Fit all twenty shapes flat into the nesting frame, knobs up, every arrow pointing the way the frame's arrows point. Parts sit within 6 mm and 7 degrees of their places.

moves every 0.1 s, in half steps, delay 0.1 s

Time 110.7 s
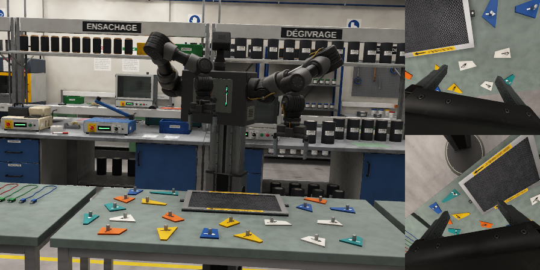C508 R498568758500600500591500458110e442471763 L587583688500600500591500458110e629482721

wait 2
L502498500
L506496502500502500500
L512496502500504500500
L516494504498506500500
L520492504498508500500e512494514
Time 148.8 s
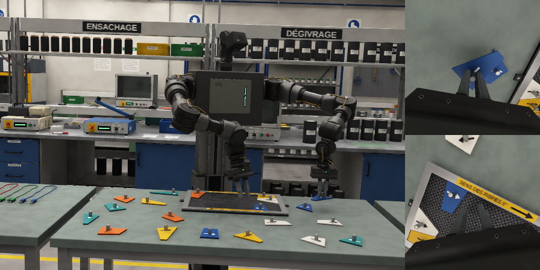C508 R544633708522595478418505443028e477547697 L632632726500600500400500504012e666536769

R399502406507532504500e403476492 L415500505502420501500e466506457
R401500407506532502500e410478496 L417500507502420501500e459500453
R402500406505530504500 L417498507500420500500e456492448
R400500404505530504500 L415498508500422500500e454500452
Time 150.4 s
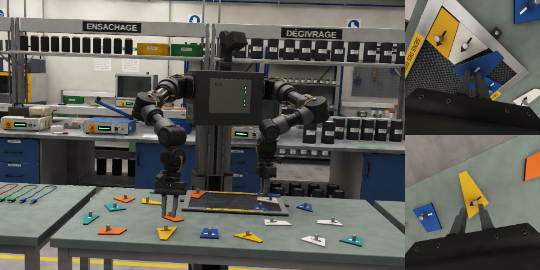C508 R468634638496598480402500521028e440537697 L570633731500600500541500409012e624537736

R498516499 L499528502
R502512501 L500518500
L500508500
L499502502498500499500
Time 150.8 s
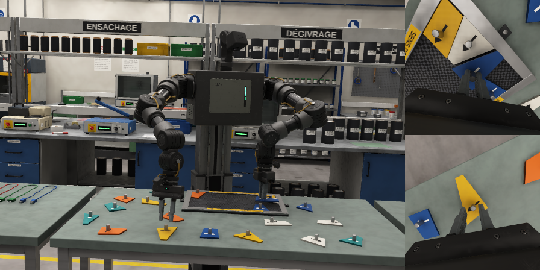C508 R467637637495598480403500522028e441540697 L569639731499600501545501411012e623542737

R500500500
hold
hold
R502508501 L496506502
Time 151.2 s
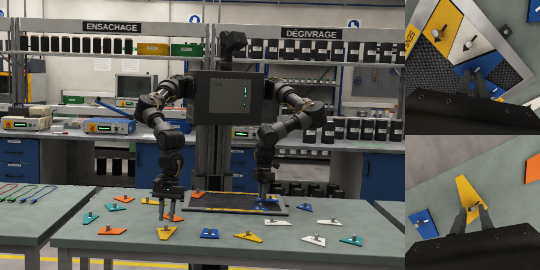C508 R467637637495598480403500522028e442540697 L569639732500600500545500411012e622542736

R502518501 L490512502
R500526503 L492516503500498500500
R499524502 L497516500
R499520502 L506512500
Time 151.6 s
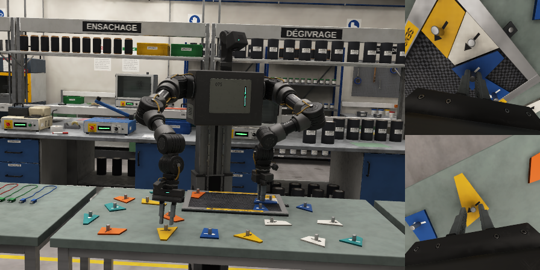C508 R467641637495598480403500522028e443542697 L567642732500600500546500411012e621544736

R500516500 L508506499
R502514501 L508502499
R502512501500500500472 L504504501500500500515
hold
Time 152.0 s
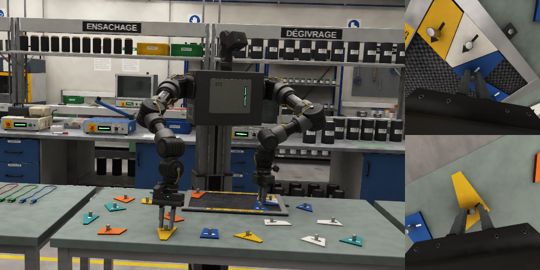C508 R467644637495598480403500522028e444544697 L569643732500600500546500411012e622545737

hold
R500500500
hold
hold
R500494500 L502494501
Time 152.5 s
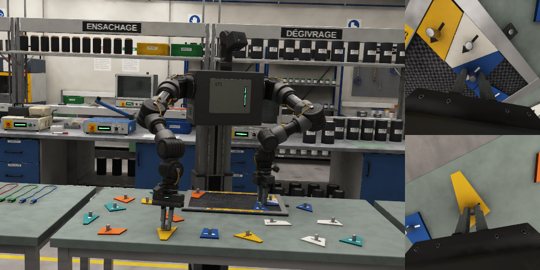C508 R467645637495598480403500522013e445545697 L569643732500600500546500411027e622545737

R500468500 L500468500
R502440501500498500500 L501442498
R505432510500490500500 L504446495
R510444522500478500500 L509470489501500498500
